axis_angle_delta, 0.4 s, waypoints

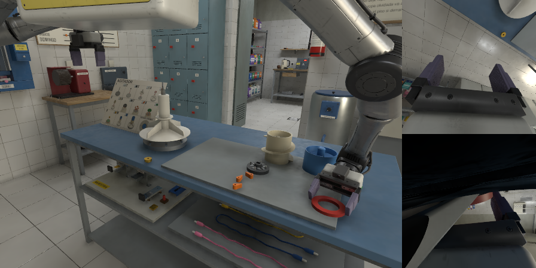R 166 -497 35, -77 45 -45, -51 -86 0, 82. L 289 344 375, 0 0 -100, 0 -100 0, 94. Base. Camera -438 -314 404, 90 27 -33, 29 -96 1

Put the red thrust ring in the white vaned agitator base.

right position: 0.5 1.1 2.5; rotation: 0.04 -0.04 -1.00 0.9; gripper: 7.8
left position: 0.0 0.0 0.0
base: 0.0 0.0 0.0
